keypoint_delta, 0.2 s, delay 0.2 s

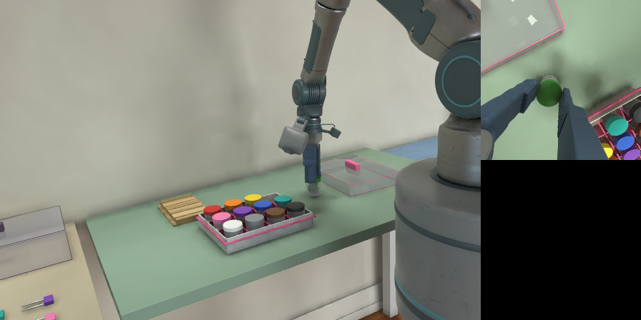R 163 421 1187, -4 99 -11, -37 -12 -92, 40. Base. Camera 482, -3 28 96, 100 10 0

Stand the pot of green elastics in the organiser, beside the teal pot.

R494445495498500496503502507 B500500500
